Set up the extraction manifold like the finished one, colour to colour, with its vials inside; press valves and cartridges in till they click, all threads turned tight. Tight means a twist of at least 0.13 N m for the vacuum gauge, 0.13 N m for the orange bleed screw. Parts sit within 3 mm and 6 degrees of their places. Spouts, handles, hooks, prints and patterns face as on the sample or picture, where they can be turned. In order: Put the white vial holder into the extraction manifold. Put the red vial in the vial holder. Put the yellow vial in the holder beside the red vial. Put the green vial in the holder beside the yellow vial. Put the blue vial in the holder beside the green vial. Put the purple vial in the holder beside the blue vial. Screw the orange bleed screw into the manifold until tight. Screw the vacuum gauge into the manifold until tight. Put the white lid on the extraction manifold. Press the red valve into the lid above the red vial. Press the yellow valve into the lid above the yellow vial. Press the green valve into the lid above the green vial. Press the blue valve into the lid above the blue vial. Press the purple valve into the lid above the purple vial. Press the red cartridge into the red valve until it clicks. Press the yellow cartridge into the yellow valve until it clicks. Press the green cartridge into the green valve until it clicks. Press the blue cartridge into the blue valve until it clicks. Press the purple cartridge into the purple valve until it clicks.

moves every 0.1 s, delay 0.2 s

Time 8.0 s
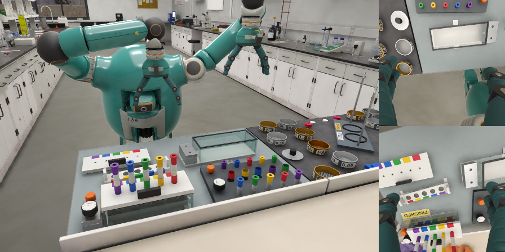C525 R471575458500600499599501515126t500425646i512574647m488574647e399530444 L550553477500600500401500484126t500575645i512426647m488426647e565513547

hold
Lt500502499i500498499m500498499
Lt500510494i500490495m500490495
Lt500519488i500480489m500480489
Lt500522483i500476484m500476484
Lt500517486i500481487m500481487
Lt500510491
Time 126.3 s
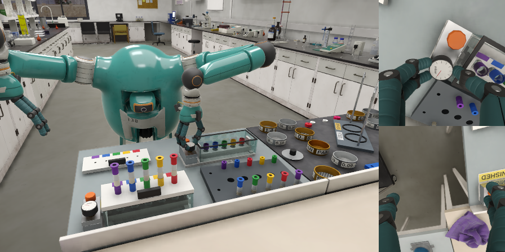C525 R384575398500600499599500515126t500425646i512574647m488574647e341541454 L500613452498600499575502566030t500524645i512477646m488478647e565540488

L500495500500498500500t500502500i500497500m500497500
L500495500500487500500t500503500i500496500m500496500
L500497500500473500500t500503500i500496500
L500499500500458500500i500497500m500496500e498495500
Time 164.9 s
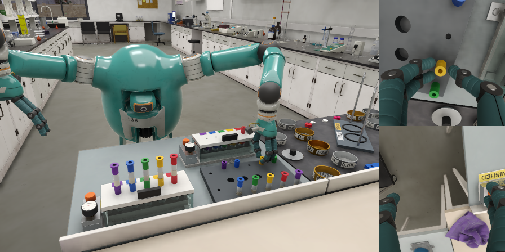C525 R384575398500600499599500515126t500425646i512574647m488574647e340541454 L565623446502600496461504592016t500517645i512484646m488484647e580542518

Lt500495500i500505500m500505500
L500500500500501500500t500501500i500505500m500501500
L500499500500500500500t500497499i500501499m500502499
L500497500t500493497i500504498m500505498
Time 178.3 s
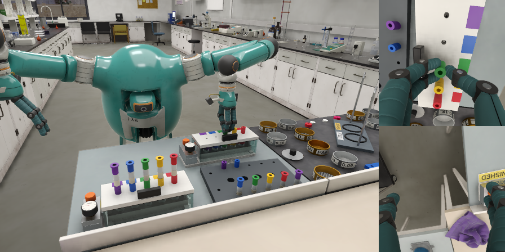C525 R384575398500600499599500515126t500425646i512574647m488574647e340541454 L533606469502600495465505593004t500512645i512491646m488491646e581540528

L501515500
L501513501
hold
L501509500
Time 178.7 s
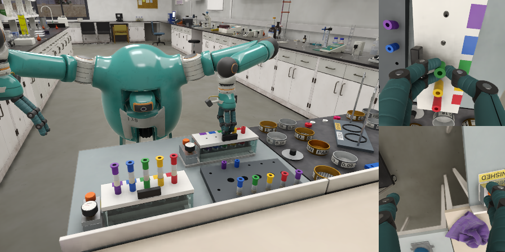C525 R383575398500600499599500515126t500425646i512574647m488574647e340541454 L533608469503600495465506593003t500511644i512491646m488491645e581540527

L501505500
L501505500
hold
hold
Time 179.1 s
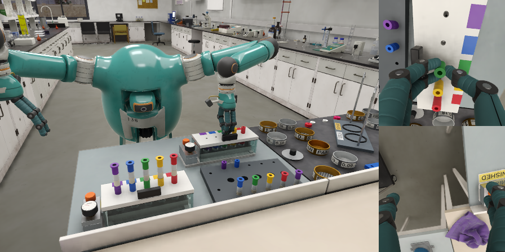C525 R384575398500600499599500515126t500425646i512574647m488574647e340541454 L533607469503600495465505593003t500511644i512491646m488491645e581540527

hold
L501500499500500500500
hold
hold
L500501500
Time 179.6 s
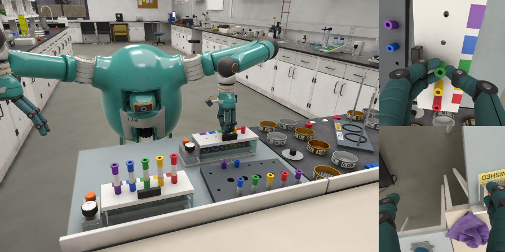C525 R384575398500600499599500515126t500425646i512574647m488574647e340541454 L533607469503600495465505594004t500512645i512491646m488491646e581540527

L500500500
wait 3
Lt500482491i500515493
L500502500t500491496i500507497m500507497
L500505501t500501500i500500501m500499500
L500506501t500502500i500498500m500498500
Lt500503500i500497500m500497500
Lt500503500i500497499m500497500
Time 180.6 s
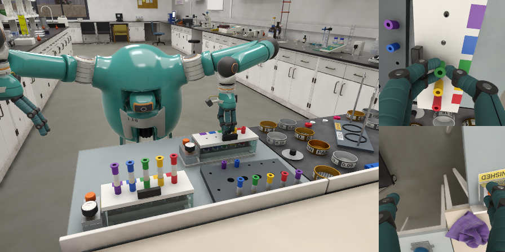C525 R384575398500600499599500515126t500425646i512574647m488574647e340541454 L533607469503600495465506593005t500512645i512490647m488490646e581540527

Lt500506500i500493499m500494500
Lt500505500i500492500m500494500
Lt500503500i500492500m500494500
Li500493501m500495501
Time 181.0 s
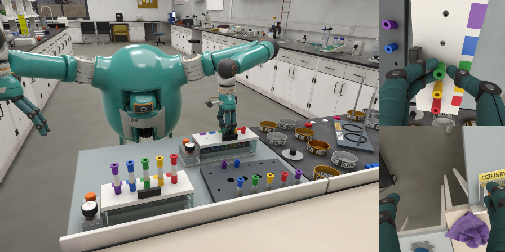C525 R384575398500600499599500515126t500425646i512574647m488574647e340541454 L533609469503600495465505594013t500517645i512487646m488486646e581540527

Li500493501m500496501
L501500499
L501499498i500494502
L501497498m500497501
L501493498m500498501
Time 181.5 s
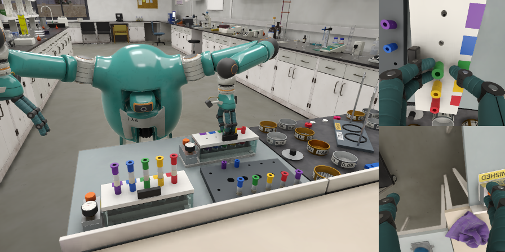C525 R384575398500600499599500515126t500425646i512574647m488574647e340541454 L533608469503600495465505594021t500520645i512482646m488481646e581540527

L500488499m500500501
L500484500i500499501m500502500
L502484493500499500500i500503500
L505487481500497501500i500504499m500502499
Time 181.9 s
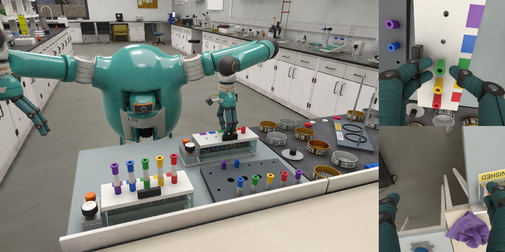C525 R384575398500600499599500515126t500425646i512574647m488574647e340541454 L533605469503600495465505593025t500520645i512477647m488479647e581540528

L509491467501492501500
L512495456501487500500
L513506453500484500500i500501500
L512519456500482500500
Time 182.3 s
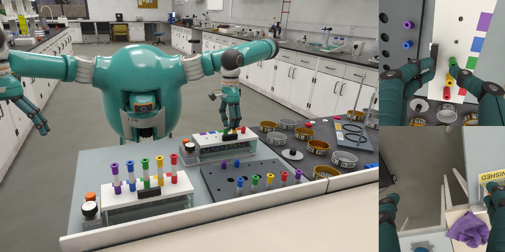C525 R384575398500600499599500515126t500425646i512574647m488574647e340541454 L536599461502600496459505591022t500520645i512480647m488481647e580540523

L509531467500484500500e494508474
L506538481499489500500
L503533491499493500500
L501523498
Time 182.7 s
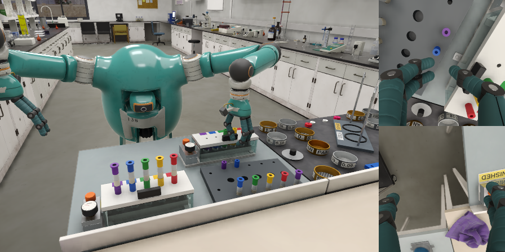C525 R384575398500600499599500515126t500425646i512574647m488574647e340541454 L541607443503600498439503579021t500520645i512481647m488481646e577543508

L500513500
hold
hold
L500501500
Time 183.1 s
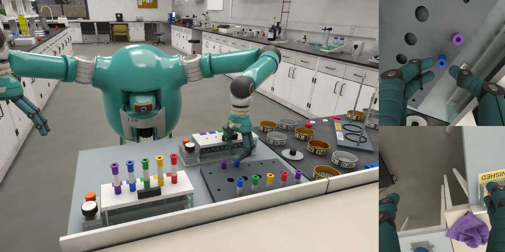C525 R384575398500600499599500515126t500425646i512574647m488574647e341541454 L541617441503600497434504575021t500520645i512481647m488481646e577546506

L499506500
L499511500
L499513500
L499513500
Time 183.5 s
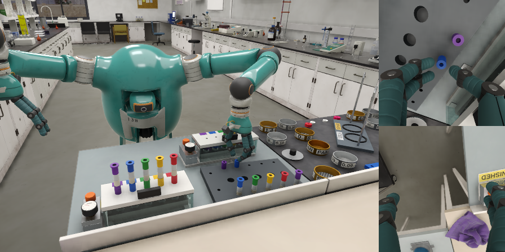C525 R384575398500600499599500515126t500425646i512574647m488574647e340541454 L541619441503600497434504575021t500520645i512481647m488481646e577547506

L500508500
hold
L500500500
hold
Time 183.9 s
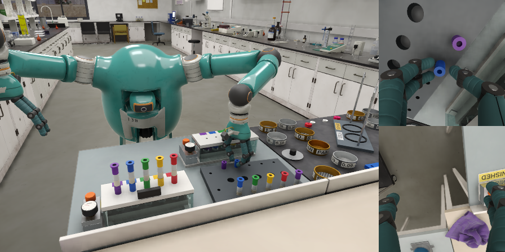C525 R384575398500600499599500515126t500425646i512574647m488574647e340541454 L541623441503600497434504575021t500520645i512481647m488481646e577548505

Lt500497500i500505500m500504500
Lt500496500
Li500506500m500505501
L500500500500501500500t500496501i500506500m500505500
Lt500496501i500506500m500505500
Lt500496501i500506500m500506500
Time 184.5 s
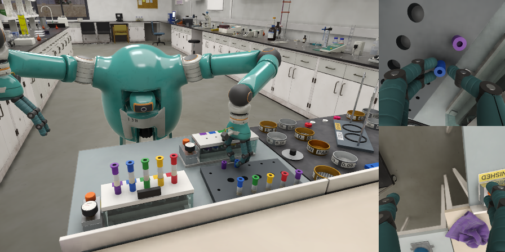C525 R384575398500600499599500515126t500425646i512574647m488574647e340541454 L541624441503600497434504575013t500516645i512487647m488486647e577548505

Lt500500499i500503500m500501500
L500499500t500495497i500503498m500503498
L500497500500499500500t500491496i500506497m500506497
L500491500t500488495i500508496m500508496
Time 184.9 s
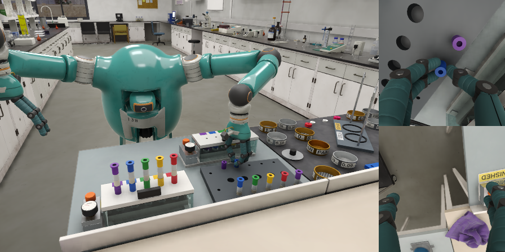C525 R384575398500600499599500515126t500425646i512574647m488574647e340541454 L541623441503600497435504576008t500514646i512490648m488488648e577548505

L500484500
L499475502m500508497
L497466505t500490496
L492458514
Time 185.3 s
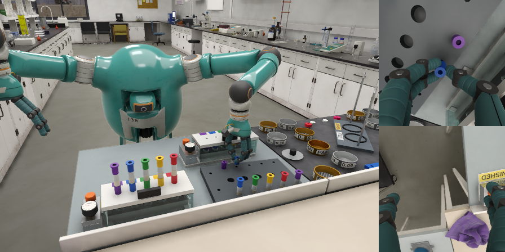C525 R384575398500600499599500515126t500425646i512574647m488574647e340541454 L541620441503600497434504575005t500512645i512491647m488489646e577547505

L485454524500499500500
L478461535
L474474543501499500500e502487519
L474494543501499500500e502491517
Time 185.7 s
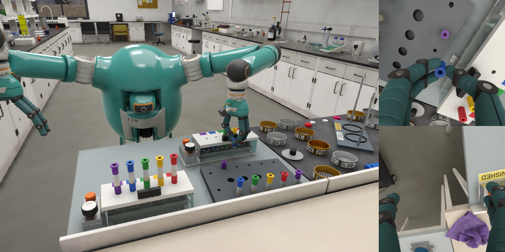C525 R384575398500600499599500515126t500425646i512574647m488574647e340541454 L537602447503600497433504575005t500512645i512491647m488489646e578542510

L477510537501499500500
L486518523501499500500
L495517509
L498511502
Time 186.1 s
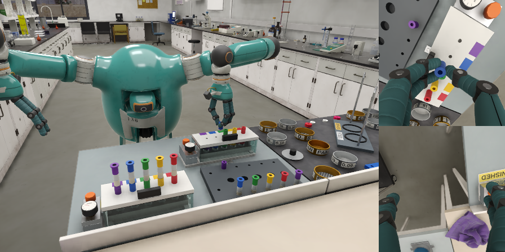C525 R384575398500600499599500515126t500425646i512574647m488574647e340541454 L526598464503600497432505574005t500512645i512491647m488489646e579538517

hold
hold
hold
L499502497498500501500
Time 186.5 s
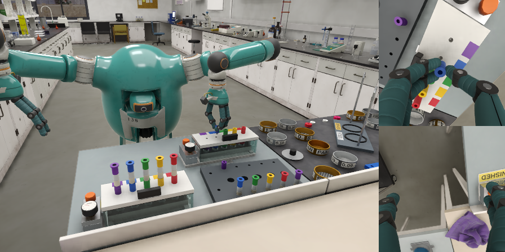C525 R384575398500600499599500515126t500425646i512574647m488574647e340541454 L525603467503600497432504573005t500512645i512491647m488489646e579539517

L497505495497500501500
L497505497
L499504499
L500504500
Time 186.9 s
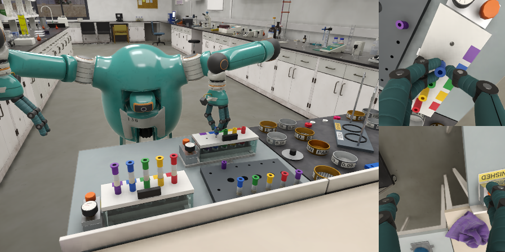C525 R384575398500600499599500515126t500425646i512574647m488574647e340541454 L524604465503600495432505573005t500512645i512491647m488489646e579540517

L500503500
L500502500
hold
hold
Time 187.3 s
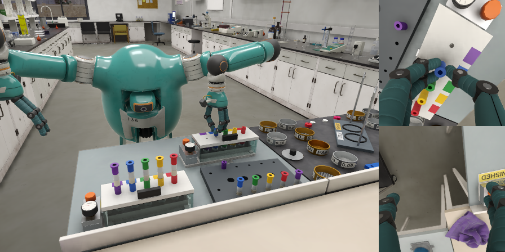C525 R384575398500600499599500515126t500425646i512574647m488574647e340541454 L524605465502600495432506573005t500512645i512491646m488489646e579540517

L501503500t500488495i500510496m500510496
L501506500500500501500t500482492i500514494m500515494
L501509500t500482491i500515493m500515493
L502511501t500482491
L502513501
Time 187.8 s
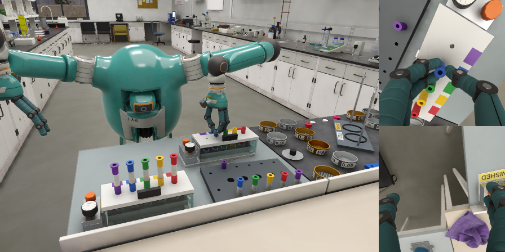C525 R384575398500600499599500515126t500425646i512574647m488574647e340541454 L524606465502600494432505573004t500512645i512492646m488490646e579540517

L502513500
L502512500
L502512500
L502508500
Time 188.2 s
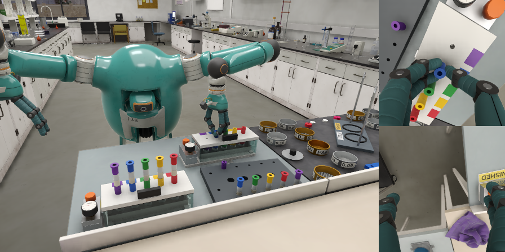C525 R383575398500600499599500515126t500425646i512574647m488574647e340541454 L524608465501600494432506573003t500511644i512492646m488490645e579541518

L501505500
L501504500
hold
hold
hold
